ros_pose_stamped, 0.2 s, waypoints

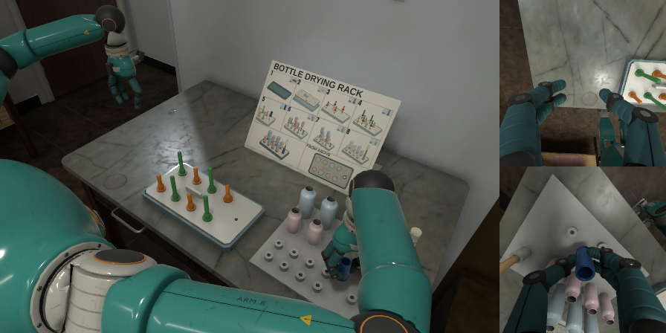R 456 -432 859, 1 0 -100, -71 70 0, 13, tips 0 -15 145, 12 14 146, -12 15 147. L 521 314 965, 1 1 -100, 0 -100 -1, 49, tips 0 33 145, 12 -33 146, -12 -33 147. Base. Camera -6 -512 1508, 61 44 -66, 60 -80 1
right_pose: {position: {x: 0.4560, y: -0.4323, z: 0.8592}, orientation: {x: -0.385, y: 0.923, z: 0.000, w: 0.004}}
right_gripper: {position: 0.0128}
right_thumb: {thumb_x: 0.0000, thumb_y: -0.0152, thumb_z: 0.1453}
right_index: {index_x: 0.0115, index_y: 0.0139, index_z: 0.1465}
right_middle: {middle_x: -0.0115, middle_y: 0.0155, middle_z: 0.1465}
left_pose: {position: {x: 0.5210, y: 0.3136, z: 0.9653}, orientation: {x: -1.000, y: -0.002, z: -0.003, w: 0.005}}
left_gripper: {position: 0.0489}
left_thumb: {thumb_x: 0.0000, thumb_y: 0.0334, thumb_z: 0.1450}
left_index: {index_x: 0.0115, index_y: -0.0326, index_z: 0.1464}
left_middle: {middle_x: -0.0115, middle_y: -0.0326, middle_z: 0.1467}
base: {forward: 0.0000, left: 0.0000, turn_left: 0.000}

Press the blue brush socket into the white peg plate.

right_pose: {position: {x: 0.4591, y: -0.3822, z: 0.8594}, orientation: {x: -0.385, y: 0.923, z: 0.001, w: 0.002}}
right_gripper: {position: 0.0000}
right_thumb: {thumb_x: 0.0000, thumb_y: 0.0018, thumb_z: 0.1373}
right_index: {index_x: 0.0115, index_y: 0.0000, index_z: 0.1414}
right_middle: {middle_x: -0.0115, middle_y: 0.0024, middle_z: 0.1416}
left_pose: {position: {x: 0.5214, y: 0.3136, z: 0.9632}, orientation: {x: -1.000, y: -0.002, z: -0.001, w: 0.005}}
left_gripper: {position: 0.0495}
left_thumb: {thumb_x: 0.0000, thumb_y: 0.0337, thumb_z: 0.1448}
left_index: {index_x: 0.0115, index_y: -0.0327, index_z: 0.1463}
left_middle: {middle_x: -0.0115, middle_y: -0.0327, middle_z: 0.1466}
base: {forward: 0.0001, left: -0.0001, turn_left: 0.000}
